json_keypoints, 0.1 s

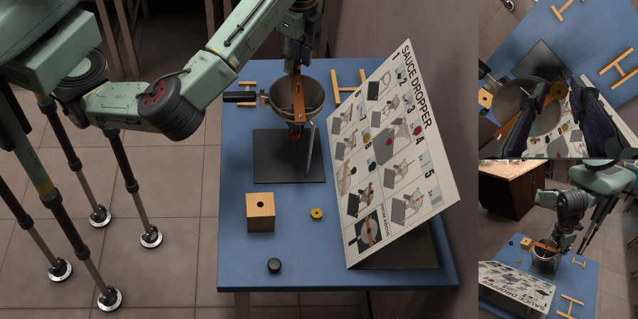R 655 218 1122, 0 0 -100, 28 96 0, 34. Base. Camera 934 -579 1859, -29 54 -79, 90 44 -3
{"arm": {"points": [654.8, 217.9, 1242.2, 647.5, 192.5, 1122.2, 662.4, 243.9, 1122.3]}, "base": [0.0, 0.0, 0.000]}

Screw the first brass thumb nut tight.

{"arm": {"points": [655.0, 217.8, 1242.2, 660.7, 192.0, 1122.2, 649.2, 244.4, 1122.3]}, "base": [0.0, -0.1, 0.000]}
